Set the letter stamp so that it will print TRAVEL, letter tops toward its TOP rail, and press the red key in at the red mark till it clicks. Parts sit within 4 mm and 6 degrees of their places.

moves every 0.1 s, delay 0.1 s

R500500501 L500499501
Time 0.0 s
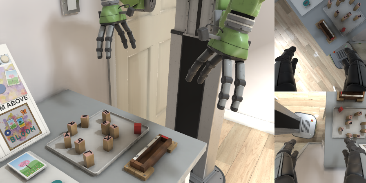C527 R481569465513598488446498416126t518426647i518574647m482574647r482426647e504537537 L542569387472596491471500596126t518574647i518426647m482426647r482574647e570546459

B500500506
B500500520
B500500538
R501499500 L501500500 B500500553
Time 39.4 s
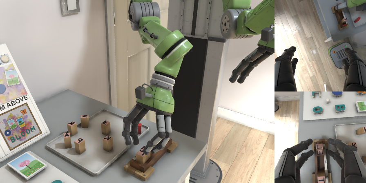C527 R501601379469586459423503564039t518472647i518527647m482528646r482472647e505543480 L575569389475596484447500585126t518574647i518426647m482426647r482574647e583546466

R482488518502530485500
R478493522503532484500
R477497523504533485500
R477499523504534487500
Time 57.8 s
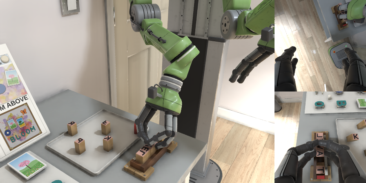C527 R506606385466582453419500558000t518491640i518502638m482515644r482484644e505546488 L575569389475596484447500585126t518574647i518426647m482426647r482574647e583547466

Rt500489504i500516506m500497500r500503500
Rt500490503i500515505m500501500r500500501
Rt500491503i500514504m500506501r500494501
Rt500491502i500512502m500510501r500491501
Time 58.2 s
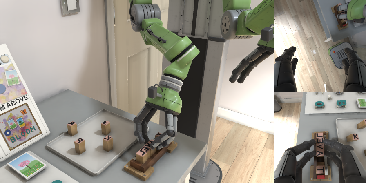C527 R507606385466582453419500558021t518480644i518517644m482517645r482482645e505546488 L575569390475596484447500585126t518574647i518426647m482426647r482574647e583547466

Rm500509501r500491501
Rt500497501i500504501r500495501
Ri500501500
Rt500501500
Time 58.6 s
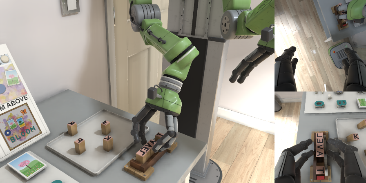C527 R506607385466582453419500558041t518471646i518528646m482526646r482473647e505546488 L574569389475596484447500585126t518574647i518426647m482426647r482574647e583547466

Ri500499500
hold
Rt500501500i500499500
R500497501
R500488501
R498480502500503499500
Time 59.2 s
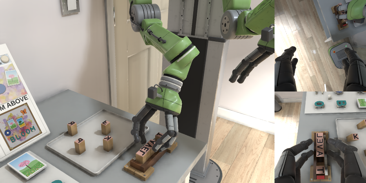C527 R506606385466582453419500558039t518473647i518528647m482527646r482473647e505546488 L575569389475596484447500585126t518574647i518426647m482426647r482574647e583547466

R487476507502512495500
R475478512504522492500
R463485517505530490500
R456493520505534491500
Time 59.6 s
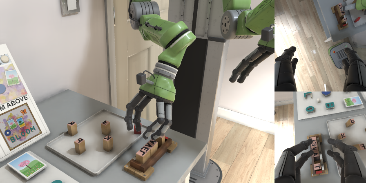C527 R500597388464586463432504573039t518473647i518528646m482527646r482473647e504544487 L575569390475596484447500585126t518574647i518426647m482426647r482574647e583547466

R452498522506536493500
R452500522506537495500
R452500522505538498500
R452501523504538500500
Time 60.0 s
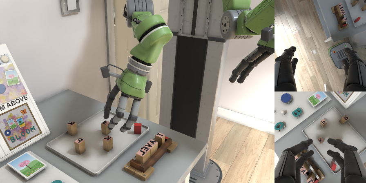C527 R481597397461591488476502597039t518473647i518528646m482527646r482473647e500541483 L574569389475596484447500585126t518574647i518426647m482426647r482574647e583547466

R452501522504537503500
R452501522504537505500
R452502522504537508500
R454504522503535510500
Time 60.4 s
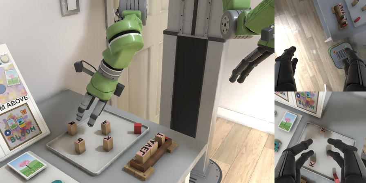C527 R462597407458590514527498596039t518473647i518528646m482527646r482473647e495538476 L575569389475596484447500585126t518574647i518426647m482426647r482574647e583547466

R461506519503529510500
R471507514502521508500
R483507509501511505500
R492507505
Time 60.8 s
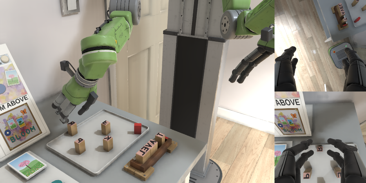C527 R447600414457584533560500580039t518473647i518528646m482527646r482473647e489535469 L574569389475596484447500585126t518574647i518426647m482426647r482574647e583547466

R497504503
hold
hold
R500500501
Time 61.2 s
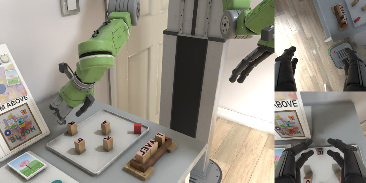C527 R446602415456583534561500579039t518473647i518528646m482527646r482473647e488536468 L575569390475596484447500585126t518574647i518426647m482426647r482574647e583547466

R500505501500501500500
R500510501
R500513501
R500513501t500503500i500497500m500498500r500503500
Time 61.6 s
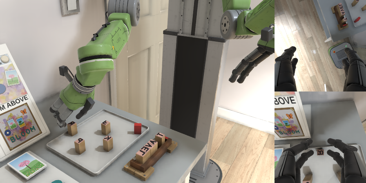C527 R446604415456583535562500578039t518473647i518528646m482527646r482473647e488536467 L574569389475596484447500585126t518574647i518426647m482426647r482574647e583547466

R500509501t500504499i500495499m500495499r500506498
R500505501t500513496i500481494m500481494r500520493
Rt500504500i500497500m500497500r500504500
R500501501t500502502i500499502m500499502r500500502
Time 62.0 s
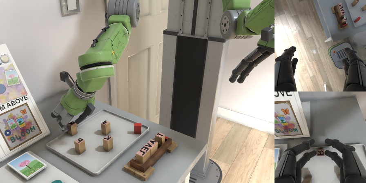C527 R446608414456583535562500578019t518482644i518516644m482518644r482483644e488537467 L574569389475596484447500585126t518574647i518426647m482426647r482574647e583547466

R500501501t500500502i500501503m500505502r500494502
R500501501t500504501r500496501
Rt500505498i500493498m500492498r500508498
Rt500515494i500479491m500475491r500525491
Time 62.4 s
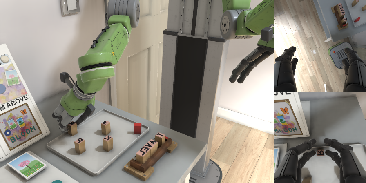C527 R446609414456583535562500578018t518483647i518517647m482522646r482478646e487537466 L574569389475596484447500585126t518574647i518426647m482426647r482574647e583547466

Rt500500501i500499500m500497500r500503500
Rt500501500i500497499m500493498r500507498
R500498502t500508496i500488494m500480491r500521491
R500489502t500496501i500506503m500498501r500502501
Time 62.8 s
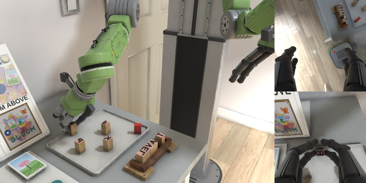C527 R446609414456583534562500579003t518489645i518508643m482517646r482483646e488537466 L574569389475596484447500585126t518574647i518426647m482426647r482574647e583547466

R500478501t500493503
R503467500500495498500m500498501
R509462498500489496500m500496500r500503500
R524468494499479493500i500502500
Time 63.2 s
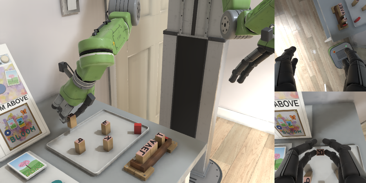C527 R447599414456584532558499581013t518485647i518514647m482518647r482482648e488536469 L574569389475596484447500585126t518574647i518426647m482426647r482574647e583547466

R539478488498470490500m500496499r500504499
R549489484498465490500m500496499
R551494482498463493500m500495498r500505498
R552498483497463495500
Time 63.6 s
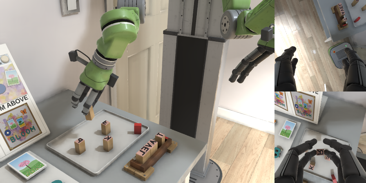C527 R463591408458590511520497598015t518484647i518516647m482517648r482482648e494536477 L575569390475596484447500585126t518574647i518426647m482426647r482574647e583547466

R552499483496462497500r500505498
R551500483496462499500m500495498r500506498
R551500482495462502500m500494498
R552500482495463505500r500506498
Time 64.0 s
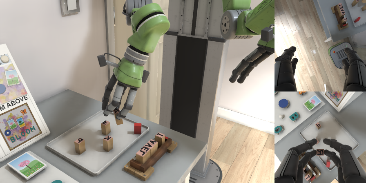C527 R484591399461591485467502594015t518484647i518516647m482517647r482483647e500540485 L574569389475596484447500585126t518574647i518426647m482426647r482574647e583547466

R551501483494464506500
R544503485495469507500r500507497
R536505489495475507500m500493497
R526505491496483505500
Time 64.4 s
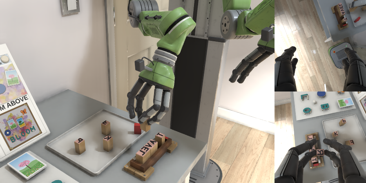C527 R503591392465586462428501569015t518484647i518516647m482517647r482483647e504542490 L575569389475596484447500585126t518574647i518426647m482426647r482574647e583547466

R517507495497489503500
R508507497r500508498
R503506500m500492498
R501503501
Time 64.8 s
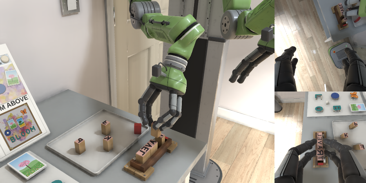C527 R509594389467583455419500559015t518484647i518516647m482517647r482483647e505544491 L574569389475596484447500585126t518574647i518426647m482426647r482574647e583547466

hold
R500500502500499500500r500509497
Rm500491497
R499499501500500500500
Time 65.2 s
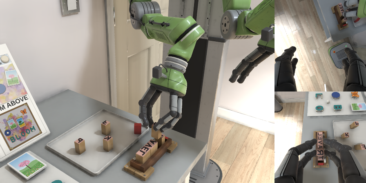C527 R510595389467583454419500558015t518484647i518516647m482517647r482483647e505544491 L575569389475596484447500585126t518574647i518426647m482426647r482574647e583547466

hold
R500499501r500510497
R501501502r500510496
R501502502500501500500m500490496
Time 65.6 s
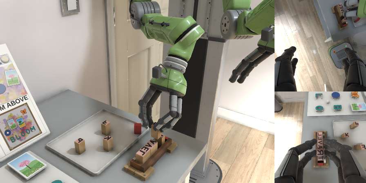C527 R510595389467583455419500559015t518484647i518516647m482517647r482483647e505544491 L574569389475596484447500585126t518574647i518426647m482426647r482574647e583547466

R500503502
R500504501
R500506501r500510496
R500507501m500489496
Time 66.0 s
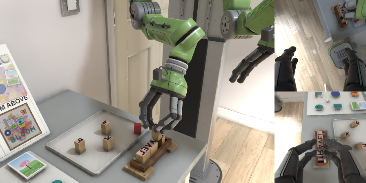C527 R510596389467583455420500559015t518484647i518516647m482517647r482483647e506544491 L575569389475596484447500585126t518574647i518426647m482426647r482574647e583547466

R499508502r500511496
R499509502
R500510501
R500509501
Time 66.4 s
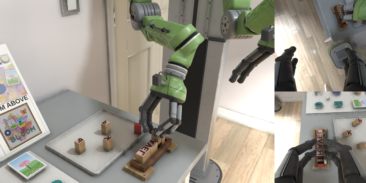C527 R510600389467583455420500559015t518484647i518516647m482517647r482483646e506545491 L575569389475596484447500585126t518574647i518426647m482426647r482574647e583547466

R500507501m500488496
R499507501r500512497
R499507502
R500507502
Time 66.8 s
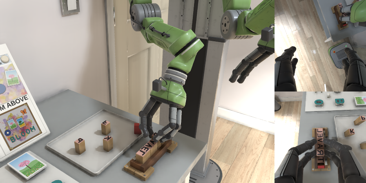C527 R510604389467583455420500559015t518484647i518516647m482517647r482483647e506546490 L575569389475596484447500585126t518574647i518426647m482426647r482574647e583547466

R500505501m500488496r500512496
R499504500
R499503501m500487496r500513495
hold
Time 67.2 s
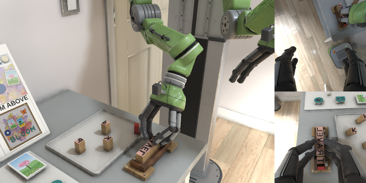C527 R510606389467583455420500559015t518484647i518516647m482517647r482483647e506546490 L575569389475596484447500585126t518574647i518426647m482426647r482574647e583547466

R500500501
hold
Rm500486495
Rr500513495
Rt500496500i500504500m500490495r500509495
Rt500491500i500509500m500497496r500502496
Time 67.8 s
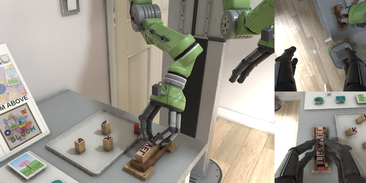C527 R510606389467583455420500559015t518484647i518516647m482517647r482484647e506546490 L574569389475596484447500585126t518574647i518426647m482426647r482574647e583547466

Rt500489500i500511500m500501497r500498497
Rt500493500m500503498r500497498
Rm500504499r500496499
Rm500505500r500495501
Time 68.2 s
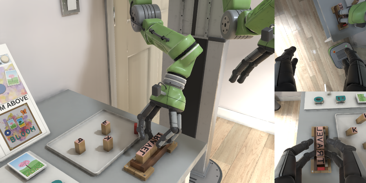C527 R510607389467583455420500559036t518474647i518526647m482518644r482481644e506546490 L574569389475596484447500585126t518574647i518426647m482426647r482574647e583547466

Rm500507502r500494502
Rr500495503
Rm500504502r500496502
hold
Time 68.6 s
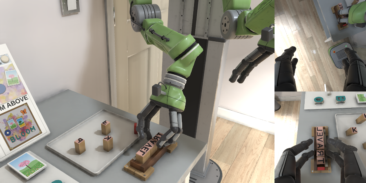C527 R510606389467583455420500559038t518473647i518527647m482525645r482475646e506546490 L575569389475596484447500585126t518574647i518426647m482426647r482574647e583547466

hold
R500490502
R499480502500499500500
R497477506501494499500
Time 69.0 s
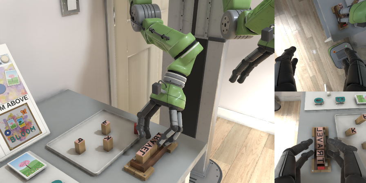C527 R510604389467583455419500559038t518473647i518527647m482527646r482473647e506546490 L575569389475596484447500585126t518574647i518426647m482426647r482574647e583547466

R493481512501488499500
R489489519501483500500
R486494524500482500500
R485500527499481500500
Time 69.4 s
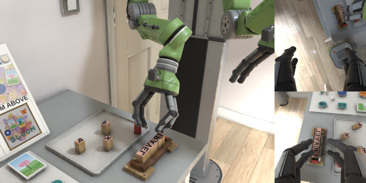C527 R507598394476584451410500544038t518473647i518527647m482527646r482473647e502546498 L575569389475596484447500585126t518574647i518426647m482426647r482574647e583547466

R485502528499481500500
R486506527498481500500
R487506526497482501500
R489508522497485501500
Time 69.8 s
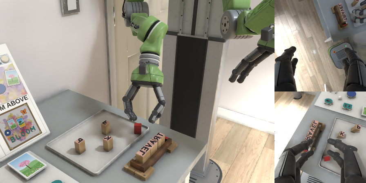C527 R502599405491583444402501518038t518473647i518527647m482527646r482473647e497548514 L574569390475596484447500585126t518574647i518426647m482426647r482574647e583547466

R491508516498488501500
R495509510
R497508506499498500500
R499505503
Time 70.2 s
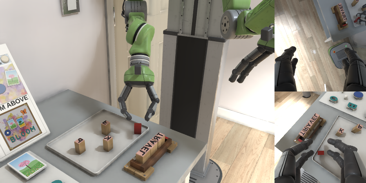C527 R499602411497581442400500504038t518473647i518527647m482527646r482473647e496548524 L574569390475596484447500585126t518574647i518426647m482426647r482574647e583547466

R499502501500500500500
hold
hold
R501505501
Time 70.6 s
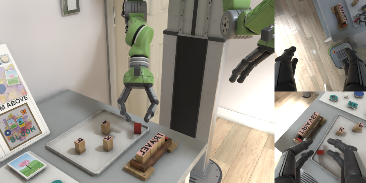C527 R498603411498581441400500504038t518473647i518527647m482527646r482473647e496548525 L574569390475596484447500585126t518574647i518426647m482426647r482574647e583547466

R501511500500501500500
R500512500
R500509500t500503500i500497500m500498500r500503500
R500506501t500504499i500495499m500495499r500506499
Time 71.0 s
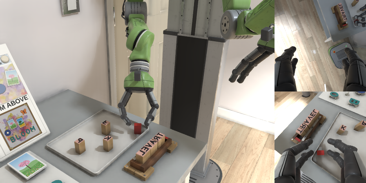C527 R499607411497581441400500505038t518473647i518527647m482527646r482473647e496549524 L574569390475596484447500585126t518574647i518426647m482426647r482574647e583547466

Rt500513496i500482495m500482495r500519494
R500501501t500504500i500497500m500497500r500504500
R500501501t500502501i500498501m500499501r500502501
R500501501t500500502i500500502m500504502r500495502
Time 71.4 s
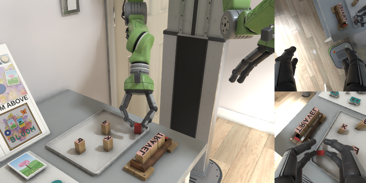C527 R499609411497581441400500505020t518482645i518518645m482519645r482482645e496549524 L574569390475596484447500585126t518574647i518426647m482426647r482574647e583547466

R500501501t500503501m500503501r500497501
Rt500504500i500496500
Rt500507497i500490496m500487496r500513496
Rt500502500i500499500m500498500r500502500
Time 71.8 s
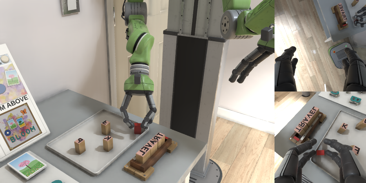C527 R499609411497581442400500505015t518485646i518515646m482522646r482479647e496549524 L574569390475596484447500585126t518574647i518426647m482426647r482574647e583547466

Rm500497501r500504501
R500498500t500507497i500490496m500487495r500513495
R500491500t500518491i500474487m500472487r500528486
R500483500500501500500t500519490i500473485m500470484r500530483
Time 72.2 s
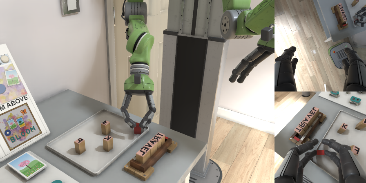C527 R499609411497581442400500505000t518491644i518507643m482517646r482484646e496549524 L574569390475596484447500585126t518574647i518426647m482426647r482574647e583547466

R500473501500502500500t500492504i500510505m500497501r500501501
R502468500500505500500i500512505
R511468492502514500500t500492503m500496501
R521475484503524500500m500495500r500503500
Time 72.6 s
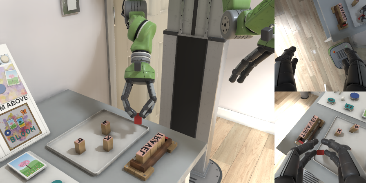C527 R499598410494581442401500510009t518487646i518512646m482518647r482483647e496547524 L574569390475596484447500585126t518574647i518426647m482426647r482574647e583547466

R530485476501529501500t500499500m500495499r500504499
R534495473499530501500t500501500i500500501m500495498r500505499
R532505476498526501500t500501500i500499500m500494498r500506499
R526510481498521501500i500499500r500506498
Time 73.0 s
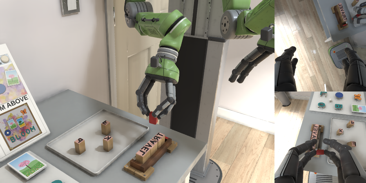C527 R510593401472581449412499548014t518485647i518515647m482517648r482482648e500547507 L574569389476596484447500585126t518574647i518426647m482426647r482574647e583547466

R515515490499512501500m500494498r500507498
R506515497499504500500r500508497
R500513503m500493497
R499508503r500508497
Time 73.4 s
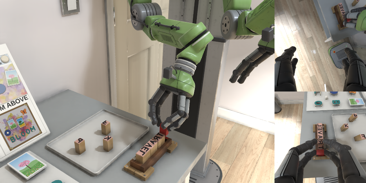C527 R516599397463580453421499561013t518486647i518515647m482517648r482483648e506546496 L575569389475596484447500585126t518574647i518426647m482426647r482574647e583547466

Rm500492497r500509497
hold
Rm500491497
Rr500510496
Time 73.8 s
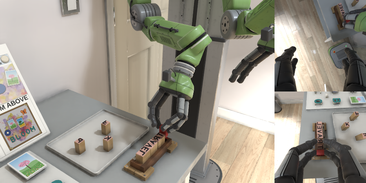C527 R516601397464581453420499560013t518486647i518515647m482517647r482483648e506547497 L574569389475596484447500585126t518574647i518426647m482426647r482574647e583547466

Rm500490497
R499500501
R498501501500499499500m500490496r500510496
R497502500m500489496r500511496
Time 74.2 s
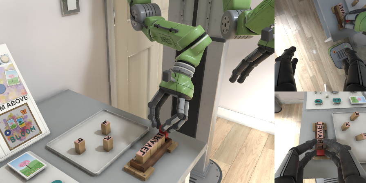C527 R515601397464581453420499560013t518486647i518515647m482517647r482484647e506547497 L575569389475596484447500585126t518574647i518426647m482426647r482574647e583547466

R498502500500499499500
R499503500m500488496
R499503501r500512496
R500504501
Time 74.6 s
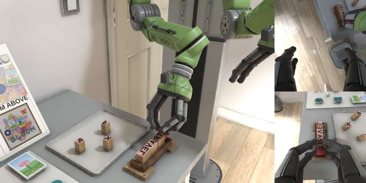C527 R515602396465581453419500559013t518486647i518515647m482517647r482483647e505547497 L574569389475596484447500585126t518574647i518426647m482426647r482574647e583547466

R500505502m500487495
R500505502r500513495
R500505501m500486495
R500504501
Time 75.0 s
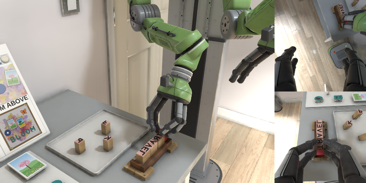C527 R515604397465581453419500559013t518486647i518515647m482517647r482483647e505547497 L575569389475596484447500585126t518574647i518426647m482426647r482574647e583547466

Rr500514495
Rm500486495
Rm500485495
Rm500485494r500515494
R500501501
R500504501m500484494
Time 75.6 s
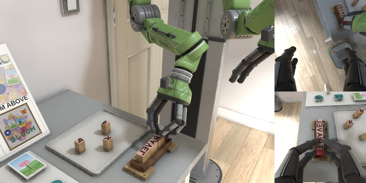C527 R515605396465581453419500559013t518486647i518515647m482516647r482484647e505548497 L574569389475596484447500585126t518574647i518426647m482426647r482574647e583547466

R500506501r500516494
R500505501
R500504502m500483494
R499504502r500517494
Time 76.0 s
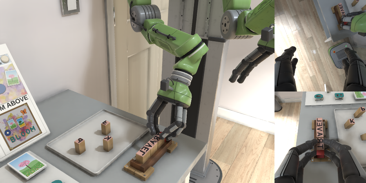C527 R515607396465581453419500559013t518486647i518515647m482516647r482484647e506548496 L575569389475596484447500585126t518574647i518426647m482426647r482574647e583547466

R499503502m500483493
R499501502
R499498501m500482493
R499495501r500518493
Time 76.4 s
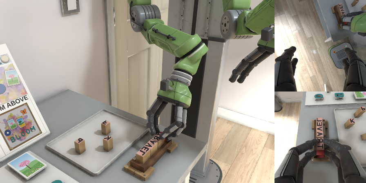C527 R515607396466581452419500559013t518486647i518515647m482516647r482483647e506548496 L575569390475596484447500585126t518574647i518426647m482426647r482574647e583547466

R500493501
Rm500482493r500519493
R500497502
Rm500481493
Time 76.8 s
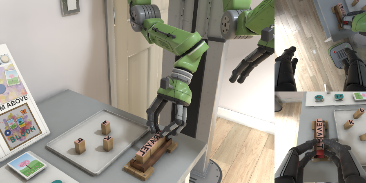C527 R515606396465581453419500559013t518486647i518515647m482516647r482484647e505548497 L574569389475596484447500585126t518574647i518426647m482426647r482574647e583547466

Rr500520492
Rm500481492
R500501502m500480492
R500504502
R500505502t500494500i500506500m500486493r500514493
